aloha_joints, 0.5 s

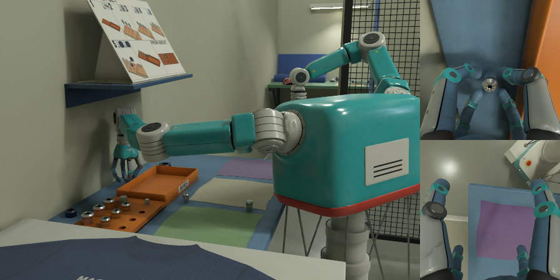R joints 131 62 -119 111 -58 65 146, 434 -213 142, 0 0 -100, 0 100 0, 126, tips 0 -73 123, 72 0 123, 0 72 123, -72 0 123. L joints 66 58 -44 61 -106 95 -85, 585 457 29, 4 1 -100, -12 -99 -2, 35, tips 0 24 123, 24 0 123, 0 -24 123, -24 0 123. Torso joints 315. Base. Camera -792 1021 488, 81 -54 -22, -56 -83 -1
[1.146, 1.021, -0.774, 1.064, -1.846, 1.652, -1.483, 0.27, 0.000, 0.024, 0.123, 0.024, 0.000, 0.123, 0.000, -0.024, 0.123, -0.024, 0.000, 0.123, 2.286, 1.079, -2.082, 1.936, -1.006, 1.137, 2.550, 1.00, 0.000, -0.073, 0.123, 0.072, 0.000, 0.123, 0.000, 0.072, 0.123, -0.072, 0.000, 0.123, 0.315, 0.000, 0.000, 0.000]

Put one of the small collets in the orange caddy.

[1.144, 1.016, -0.777, 1.058, -1.848, 1.644, -1.485, 0.23, 0.000, 0.020, 0.123, 0.020, 0.000, 0.123, 0.000, -0.020, 0.123, -0.020, 0.000, 0.123, 2.286, 1.079, -2.082, 1.936, -1.006, 1.137, 2.550, 1.00, 0.000, -0.073, 0.123, 0.072, 0.000, 0.123, 0.000, 0.072, 0.123, -0.072, 0.000, 0.123, 0.315, 0.000, 0.000, -0.001]
